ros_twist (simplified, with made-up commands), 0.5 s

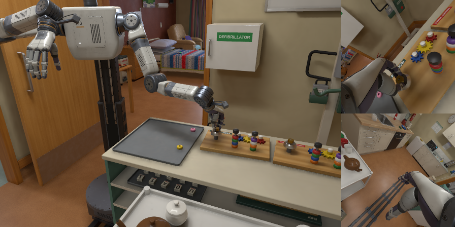R 625 21 448, 0 0 -100, 100 0 0, 96, tips 15 -12 123, 21 106 124, 4 106 125, -13 107 122, -28 104 102. L 346 659 87, 0 0 -100, 78 -63 0, 19, tips 16 -30 124, 24 -63 125, 7 -64 125, -10 -40 62, -21 -40 55. Base. Camera 1474 485 640, -92 -5 -39, -4 100 -2

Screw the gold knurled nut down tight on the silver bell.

right_twist: {linear: {x: 0.000, y: 0.000, z: 0.000}, angular: {x: 0.00, y: 0.00, z: 0.00}}
right_gripper: {position: 0.096}
right_thumb: {thumb_x: 0.000, thumb_y: 0.000, thumb_z: 0.000}
right_index: {index_x: 0.000, index_y: 0.000, index_z: 0.000}
right_middle: {middle_x: 0.000, middle_y: 0.000, middle_z: 0.000}
right_ring: {ring_x: 0.000, ring_y: 0.000, ring_z: 0.000}
right_little: {little_x: 0.000, little_y: 0.000, little_z: 0.000}
left_twist: {linear: {x: -0.002, y: 0.001, z: 0.000}, angular: {x: 0.01, y: -0.02, z: -1.84}}
left_gripper: {position: 0.003}
left_thumb: {thumb_x: -0.003, thumb_y: -0.006, thumb_z: -0.003}
left_index: {index_x: -0.001, index_y: 0.004, index_z: -0.002}
left_middle: {middle_x: 0.000, middle_y: 0.000, middle_z: 0.000}
left_ring: {ring_x: 0.000, ring_y: -0.002, ring_z: -0.008}
left_little: {little_x: -0.001, little_y: -0.003, little_z: -0.005}
cmd_vel: {linear: {x: 0.000, y: 0.000}, angular: {z: 0.000}}
